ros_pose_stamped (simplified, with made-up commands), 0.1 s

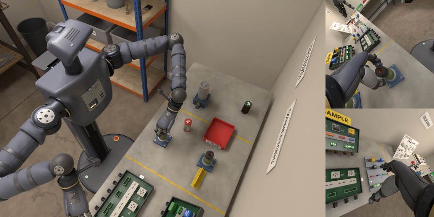R 402 -401 237, 0 0 -100, 77 -64 0, 96, tips 15 -12 123, 21 106 124, 4 106 125, -13 107 122, -28 104 102. L 439 99 110, 0 1 -100, 14 99 1, 42, tips 15 -19 124, 24 -75 125, 6 -76 125, -10 -41 61, -22 -39 55. Base. Camera 738 -434 1141, -29 51 -81, 87 50 0
right_pose: {position: {x: 0.4021, y: -0.4008, z: 0.2375}, orientation: {x: 0.906, y: 0.423, z: 0.002, w: 0.000}}
right_gripper: {position: 0.0960}
right_thumb: {thumb_x: 0.0150, thumb_y: -0.0120, thumb_z: 0.1231}
right_index: {index_x: 0.0211, index_y: 0.1057, index_z: 0.1242}
right_middle: {middle_x: 0.0040, middle_y: 0.1063, middle_z: 0.1253}
right_ring: {ring_x: -0.0125, ring_y: 0.1067, ring_z: 0.1216}
right_little: {little_x: -0.0281, little_y: 0.1044, little_z: 0.1022}
left_pose: {position: {x: 0.4391, y: 0.0990, z: 0.1103}, orientation: {x: -0.070, y: -0.998, z: -0.004, w: 0.002}}
left_gripper: {position: 0.0423}
left_thumb: {thumb_x: 0.0150, thumb_y: -0.0186, thumb_z: 0.1238}
left_index: {index_x: 0.0236, index_y: -0.0755, index_z: 0.1250}
left_middle: {middle_x: 0.0062, middle_y: -0.0763, middle_z: 0.1251}
left_ring: {ring_x: -0.0098, ring_y: -0.0407, ring_z: 0.0614}
left_little: {little_x: -0.0216, little_y: -0.0392, little_z: 0.0553}
base: {forward: 0.0000, left: 0.0000, turn_left: 0.000}

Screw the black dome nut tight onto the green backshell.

right_pose: {position: {x: 0.4024, y: -0.4010, z: 0.2373}, orientation: {x: 0.906, y: 0.423, z: 0.002, w: 0.000}}
left_pose: {position: {x: 0.4388, y: 0.0978, z: 0.1117}, orientation: {x: 0.083, y: -0.997, z: -0.001, w: 0.000}}
left_gripper: {position: 0.0431}
left_thumb: {thumb_x: 0.0147, thumb_y: -0.0180, thumb_z: 0.1238}
left_index: {index_x: 0.0236, index_y: -0.0756, index_z: 0.1250}
left_middle: {middle_x: 0.0062, middle_y: -0.0760, middle_z: 0.1251}
left_ring: {ring_x: -0.0098, ring_y: -0.0407, ring_z: 0.0633}
left_little: {little_x: -0.0208, little_y: -0.0382, little_z: 0.0568}
base: {forward: -0.0001, left: 0.0000, turn_left: 0.000}
